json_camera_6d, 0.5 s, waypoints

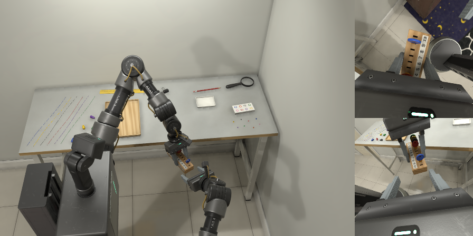R 64 250 1626, -43 -18 89, 86 -38 34, 76. L 19 201 1724, 21 84 50, -81 43 -39, 49. Camera 1519, -1 -68 -74
{"right": {"position": [0.064, 0.250, 1.626], "rotation": [-0.276, -0.908, -0.314, 0.860, -0.379, 0.341], "gripper": 0.076}, "left": {"position": [0.019, 0.201, 1.724], "rotation": [0.540, 0.324, -0.777, -0.815, 0.434, -0.385], "gripper": 0.049}}

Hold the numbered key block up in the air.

{"right": {"position": [0.041, 0.245, 1.674], "rotation": [-0.275, -0.908, -0.314, 0.861, -0.378, 0.339], "gripper": 0.076}, "left": {"position": [0.018, 0.217, 1.705], "rotation": [0.471, 0.358, -0.806, -0.862, 0.380, -0.335], "gripper": 0.040}}
